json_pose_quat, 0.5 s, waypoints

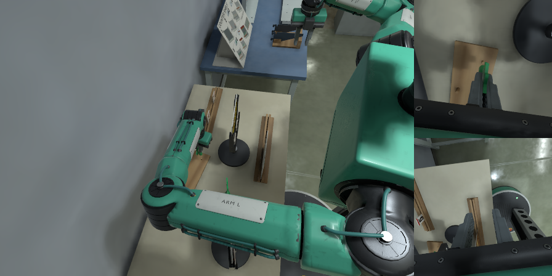R 303 -477 385, 0 1 -100, -97 -24 0, 30. L 569 -25 110, 0 0 -100, -100 -1 0, 3. Base. Camera 273 397 996, 27 -46 -84, -91 -40 -8
{"right": {"position": [0.303, -0.477, 0.385], "rotation": [0.002, -0.788, 0.616, 0.004], "gripper": 0.030}, "left": {"position": [0.569, -0.025, 0.110], "rotation": [0.002, -0.712, 0.702, -0.001], "gripper": 0.003}, "base": [0.000, 0.000, 0.000]}

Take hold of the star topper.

{"right": {"position": [0.303, -0.478, 0.385]}, "left": {"position": [0.562, -0.136, 0.264], "rotation": [0.002, -0.764, 0.645, -0.001], "gripper": 0.000}}
